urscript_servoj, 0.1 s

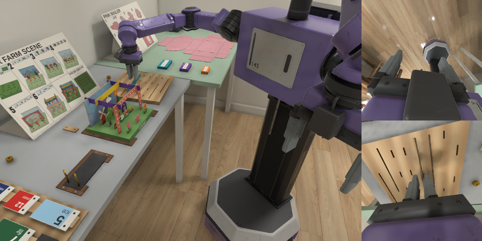R joints 137 97 41 100 51 107 -71, 412 -530 78, 0 0 -100, 68 -73 0, 16. L joints 161 -15 -32 100 49 -87 -10, 460 365 306, 0 0 -100, 0 -100 0, 94. Torso joints 709. Base. Camera 800 476 595, -44 -67 -59, -84 55 0
servoj([2.3897, 1.6859, 0.7105, 1.7525, 0.8831, 1.8731, -1.2449]) # right
rq_move(212) # right
servoj([2.8176, -0.2618, -0.5604, 1.7381, 0.8473, -1.5175, -0.1690]) # left
rq_move(0) # left
set_torso([0.709])
set_base([0.000, 0.000, 0.0000])

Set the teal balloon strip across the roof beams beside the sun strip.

servoj([2.3786, 1.6765, 0.6636, 1.7423, 0.9190, 1.7925, -1.2147]) # right
set_base([0.000, 0.000, 0.0004])
